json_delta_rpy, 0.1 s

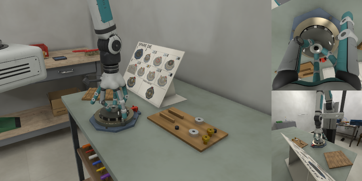R 463 -47 62, 0 1 -100, 99 -12 0, 32, tips 0 -25 146, 96 -31 142, 13 18 145, -15 19 146, -89 -29 145. Base. Camera -108 -552 433, 76 53 -37, 56 -83 -3

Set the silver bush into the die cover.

{"arm": {"index": {"index_x": -0.4, "index_y": 0.4, "index_z": 1.0}, "middle": {"middle_x": 1.5, "middle_y": 0.8, "middle_z": -0.6}}}
